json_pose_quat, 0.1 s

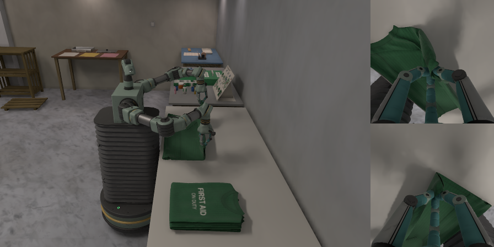R 549 -308 111, 3 0 -100, -100 0 -3, 3, tips 0 -3 147, 6 11 146, -6 12 146. L 554 201 197, 9 0 -100, 100 0 9, 2, tips 0 9 146, 6 -7 145, -5 -7 145. Base. Camera 393 -1780 983, 2 90 -44, 100 -1 2
{"right": {"position": [0.549, -0.308, 0.111], "rotation": [0.012, -0.707, 0.707, -0.011], "gripper": 0.003, "thumb": [0.000, -0.003, 0.147], "index": [0.006, 0.011, 0.146], "middle": [-0.006, 0.012, 0.146]}, "left": {"position": [0.554, 0.201, 0.197], "rotation": [0.033, 0.706, 0.707, 0.030], "gripper": 0.002, "thumb": [0.000, 0.009, 0.146], "index": [0.006, -0.007, 0.145], "middle": [-0.005, -0.007, 0.145]}, "base": [0.000, 0.000, 0.000]}

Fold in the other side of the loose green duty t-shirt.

{"right": {"position": [0.540, -0.308, 0.106], "rotation": [0.015, -0.708, 0.706, -0.012], "gripper": 0.000, "thumb": [0.000, 0.019, 0.133], "index": [0.001, 0.000, 0.141], "middle": [-0.001, 0.000, 0.141]}, "left": {"position": [0.535, 0.202, 0.184], "rotation": [0.032, 0.706, 0.707, 0.029], "gripper": 0.000, "thumb": [0.000, -0.006, 0.137], "index": [0.000, 0.000, 0.141], "middle": [0.000, -0.001, 0.141]}}
